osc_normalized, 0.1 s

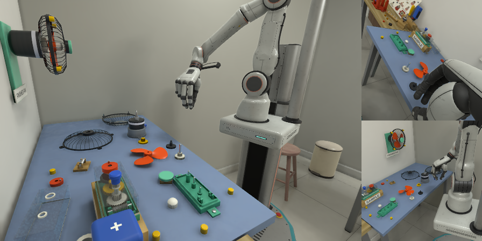R 256 -244 976, 4 3 -100, 96 26 4, 15, tips 22 49 176, 34 85 178, 9 85 177, -14 57 94, -31 56 84. Base. Camera 975 368 1176, -70 -66 -29, -69 72 4

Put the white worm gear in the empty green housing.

[0.049, 0.030, -0.008, 0.001, 0.000, 0.020, 0.77, 0.000, 0.000, 0.000, 0.000, 0.000, 0.000, 0.000, 0.000, 0.000, 0.000, 0.000, 0.000, 0.000, 0.000, 0.000, 0.000, 0.000, 0.000]
